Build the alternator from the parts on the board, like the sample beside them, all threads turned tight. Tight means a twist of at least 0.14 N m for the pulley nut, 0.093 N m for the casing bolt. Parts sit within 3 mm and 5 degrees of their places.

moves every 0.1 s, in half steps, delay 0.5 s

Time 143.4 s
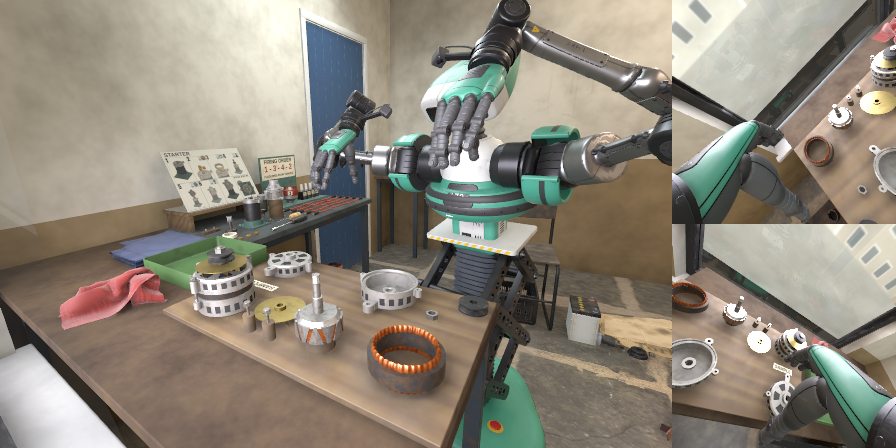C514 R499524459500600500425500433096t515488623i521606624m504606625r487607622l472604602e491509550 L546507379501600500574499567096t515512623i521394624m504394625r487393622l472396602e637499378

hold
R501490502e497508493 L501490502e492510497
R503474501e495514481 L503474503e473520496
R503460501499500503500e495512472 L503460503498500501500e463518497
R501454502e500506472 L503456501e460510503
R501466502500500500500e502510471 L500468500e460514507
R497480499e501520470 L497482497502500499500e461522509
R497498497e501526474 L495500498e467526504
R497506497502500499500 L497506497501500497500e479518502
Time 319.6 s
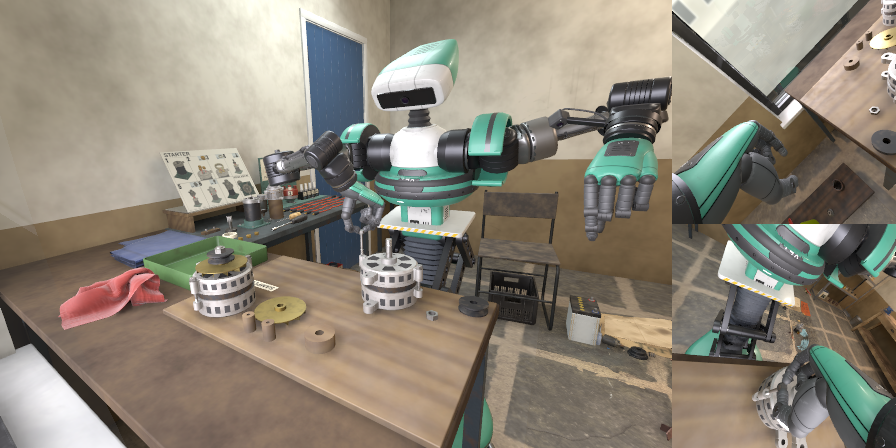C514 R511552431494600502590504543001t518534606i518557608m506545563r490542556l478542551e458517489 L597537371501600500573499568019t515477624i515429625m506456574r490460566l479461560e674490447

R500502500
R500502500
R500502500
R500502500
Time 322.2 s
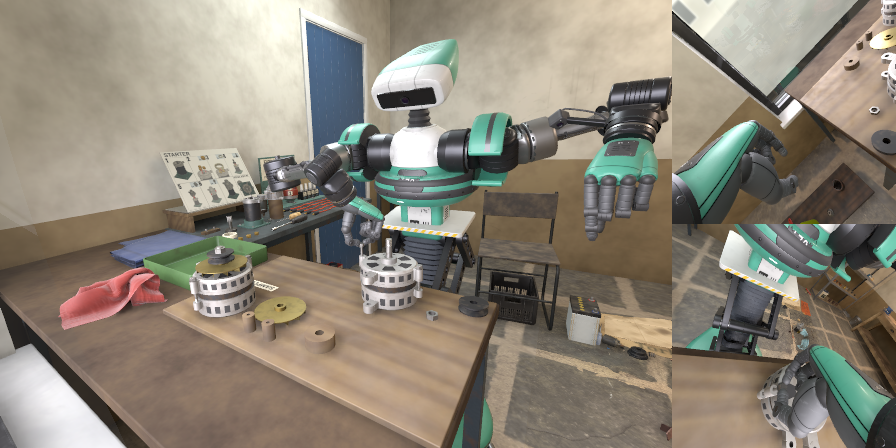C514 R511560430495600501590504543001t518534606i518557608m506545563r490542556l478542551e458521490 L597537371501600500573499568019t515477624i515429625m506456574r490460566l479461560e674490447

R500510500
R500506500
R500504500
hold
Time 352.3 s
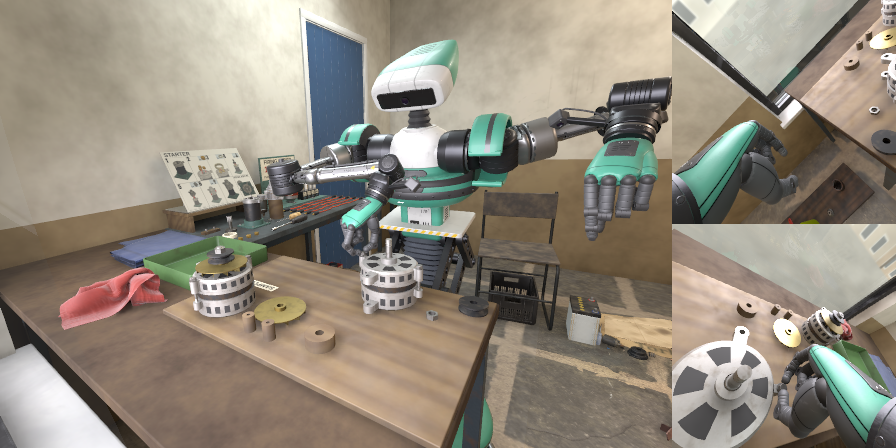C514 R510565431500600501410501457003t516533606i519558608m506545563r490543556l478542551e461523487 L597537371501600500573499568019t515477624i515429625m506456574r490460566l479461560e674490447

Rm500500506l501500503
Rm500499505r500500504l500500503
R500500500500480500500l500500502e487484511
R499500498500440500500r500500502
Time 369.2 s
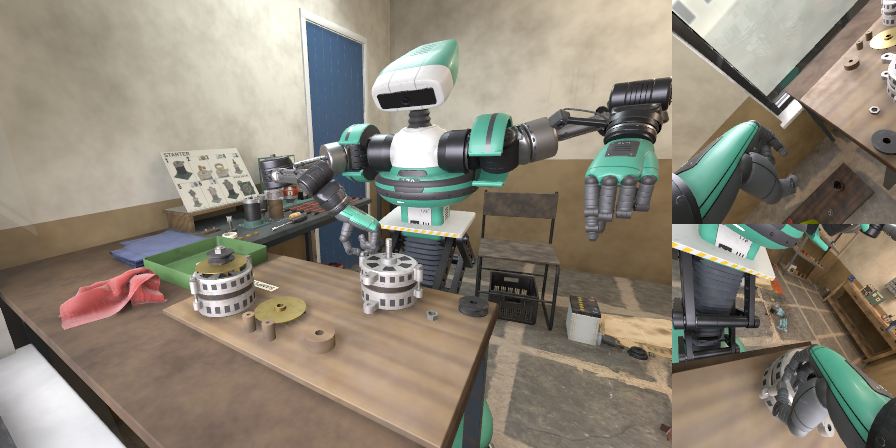C514 R511566430499600499600502501000t518535606i519558608m507543571r490540563l479539557e452520499 L597537371501600500573499568019t515477624i515429625m506456574r490460566l479461560e674490447

R501500504502610499500i503487492r500501498
R503500503502610499500t501510494i502488493m500501498l500501499
R503500501501610502500t501509495i501489493r499501499l500501499
R503500501501610502500i502490494m500501499
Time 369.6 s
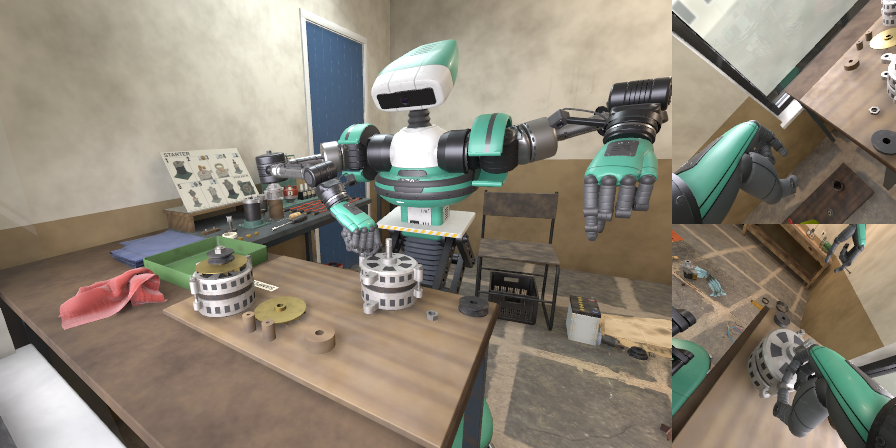C514 R510566430498600501572502431000t518535606i519558608m507543567r490540559l479539554e446518514 L597537371501600500573499568019t515477624i515429625m506456574r490460566l479461560e674490447

R502500499501610502500m500501499r500501499l500501499
R502500499501612502500t501508496r500501499
R502500499501612502500i502491495r500502499
R501500497501598502500
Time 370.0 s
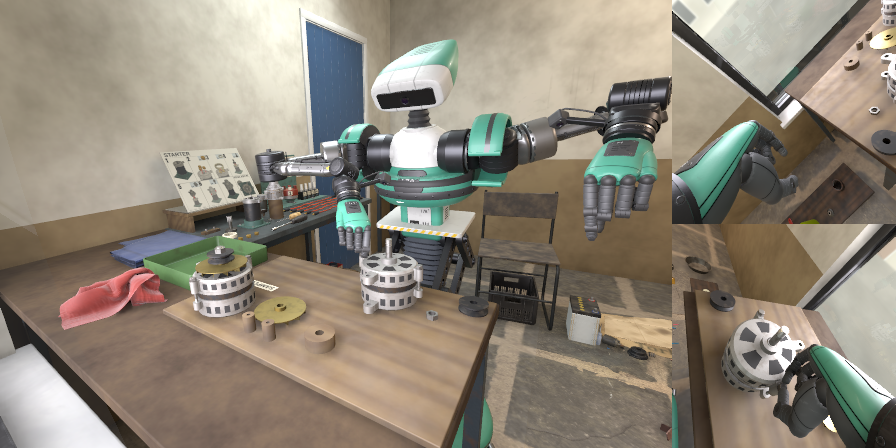C514 R509566430500600502503502400001t517535606i518557608m507544564r490541557l479540552e446516515 L597537371501600500573499568019t515477624i515429625m506456574r490460566l479461560e674490447

R501500497501560502500t502508496i502492495
hold
R499500498501504502500
hold
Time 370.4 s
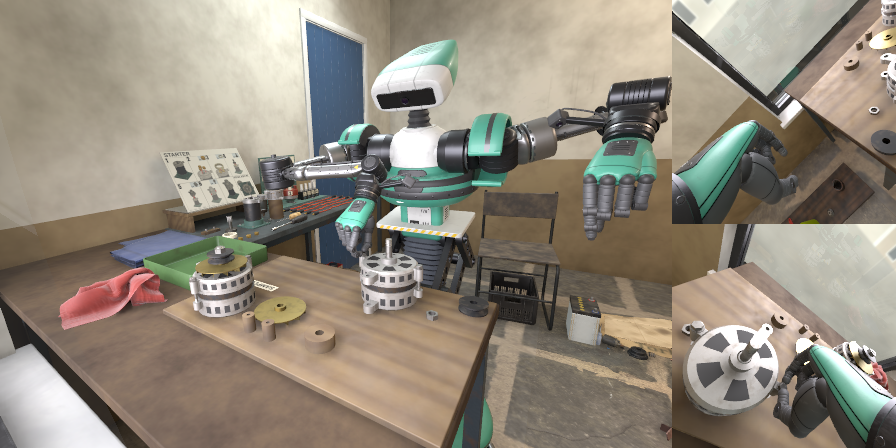C514 R509566431501600501432502427001t517534606i518557608m507545563r490542556l478541551e453520498 L597536371501600500573499568019t515477624i515429625m506456574r490460566l479461560e674490447

R500500496
R499500498500500500500
hold
hold
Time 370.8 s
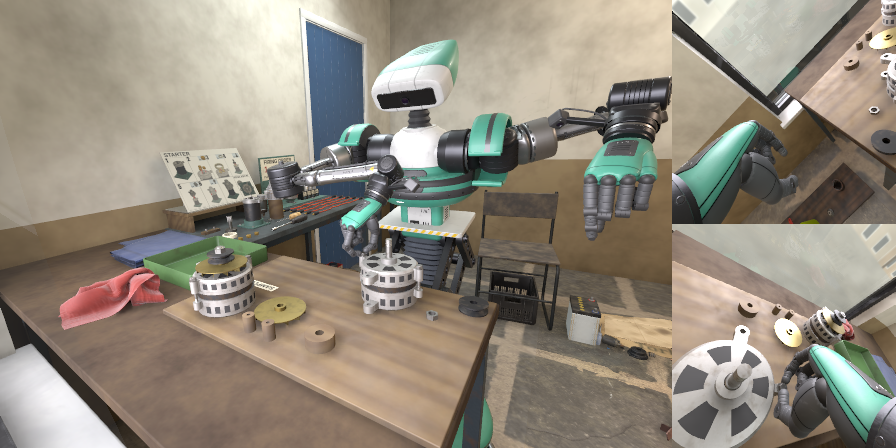C514 R510566431501600501410501456002t517534606i519557608m507545563r490543556l478541551e460525488 L597536371501600500573499568019t515477624i515429625m506456574r490460566l479461560e674490447

hold
Rt501506497i500494496
Rt500502499i500498499
Rt500499500i500501500
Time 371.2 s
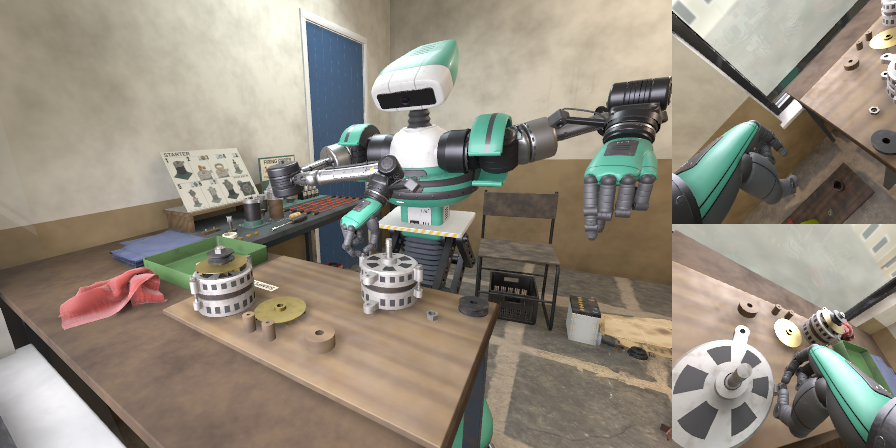C514 R510566431501600500410501456002t517534606i519557608m507545563r490543556l478541551e460524488 L598536371501600500573499568019t515477624i515429625m506456574r490460566l479461560e674490447

Rt500498500
Rt500497500i500502500
R500500500t500497500i500503500
Rt500496501i500504500
Rt501498500i500504500m500499502r500499502l500499501
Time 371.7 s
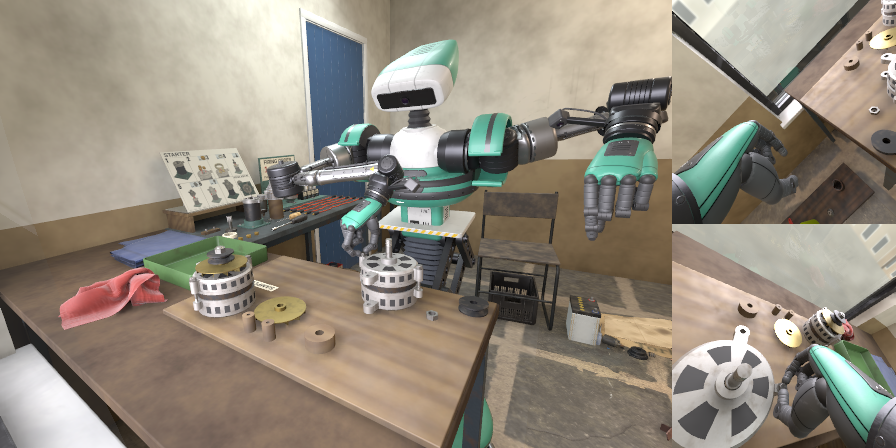C514 R510566431501600500410501456002t517534606i518557608m507545563r490543556l478541551e460524488 L598536371501600500573499568019t515477624i515429625m506456574r490460566l479461560e674490447

Rt501501500m500499506r500498504l500499503
Ri499501500m500498507r500496505
R500500500500492500500m500499507r500499505l501499505
R501500497500456500500m500500505r500500504e474472527
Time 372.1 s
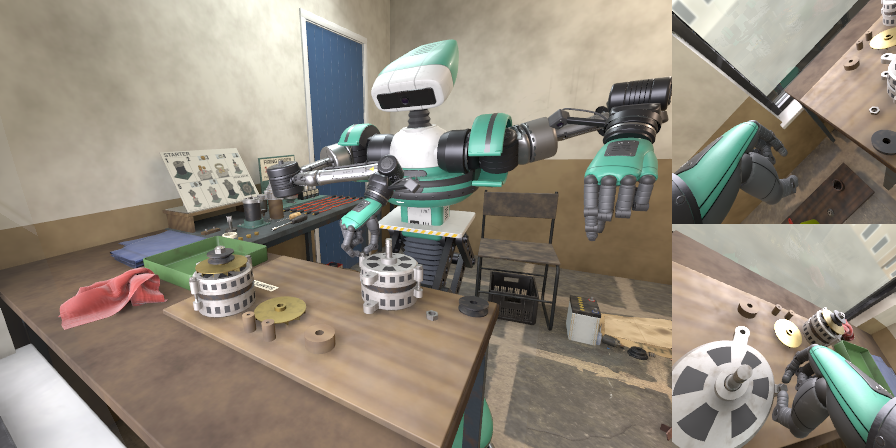C514 R510566431501600500410501456006t517531606i519559608m507545563r490543556l478541551e460524488 L597537371501600500573499568019t515477624i515429625m506456574r490460566l479461560e674490447

R501500497500418500500m500501504r500501503l500500503
R500498500500396500500r500500502l500500502
R500498500497390499500r500500502l500500502e445478597
R500498500497388499500
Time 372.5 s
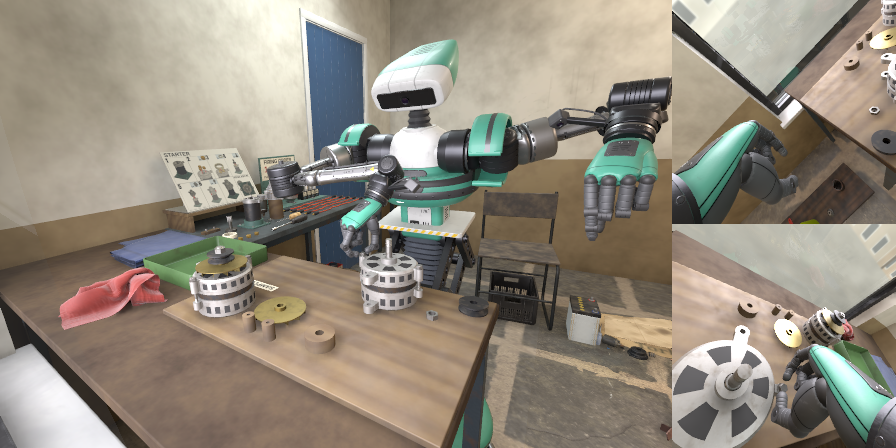C514 R510566431501600501410501456008t517530606i519563608m507544568r490541560l478540553e460524488 L597537371501600500573499568019t515477624i515429625m506456574r490460566l479461560e674490447

R500498500497388499500
R502496499497392499500l501499501
R499496498497396499500r500499501
R499498498497400499500
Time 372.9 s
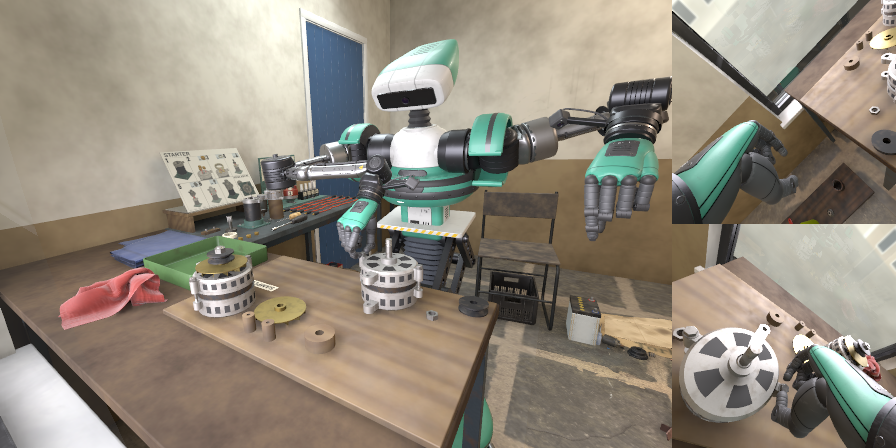C514 R510566431500600502440501420007t518531606i518563608m507544574r490541564l478540558e453520498 L598537371501600500573499568019t515477624i515429625m506456574r490460566l479461560e674490447

R499498496499404496500
R500500496499404498500
R501498497499400498500e514512458
R502500499499394498500
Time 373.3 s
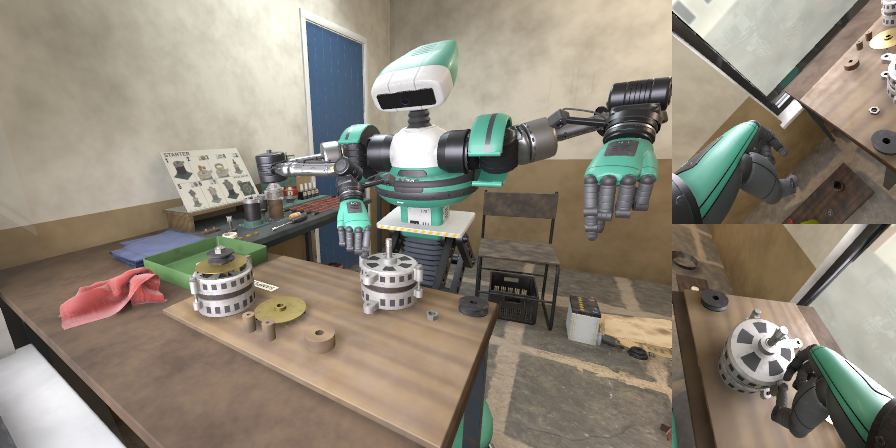C514 R510566430498600502514502401007t518531606i518563608m507544574r490541565l478539559e446517514 L597537371501600500573499568019t515477624i515429625m506456574r490460566l479461560e674490447

R502498499497390499500
R502502499497390499500
R502500499500390500500e544502414
R501500502500408500500
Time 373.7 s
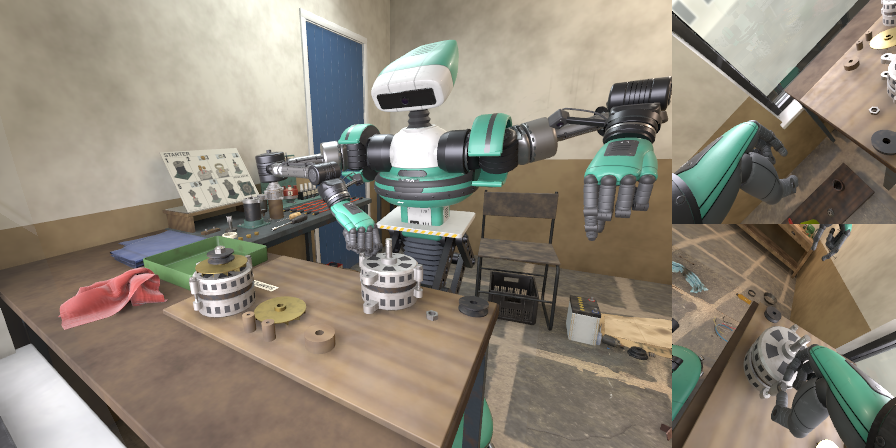C514 R510566430498600501574502433007t518531606i518563608m507544574r490540566l479539560e446518515 L597536371501600500573499568019t515477624i515429625m506456574r490460566l479461560e674490447

R500498500500450500500
R500500500501484502500
hold
R499500503
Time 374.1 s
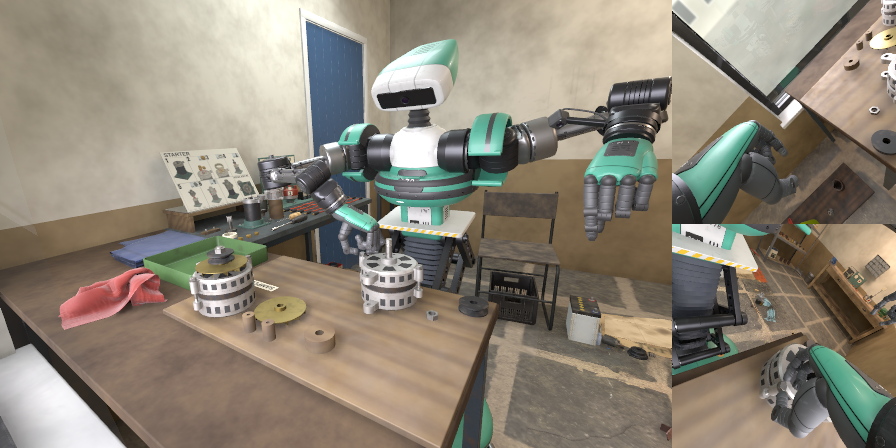C514 R510566430499600499600501503007t518531606i518563608m507544574r490540566l479539560e451521501 L597537371501600500573499568019t515477624i515429625m506456574r490460566l479461560e674490447

Rt500505500i501495500
R499500503500502500500
Ri500495500
R499500503500502500500t500502500i500500499
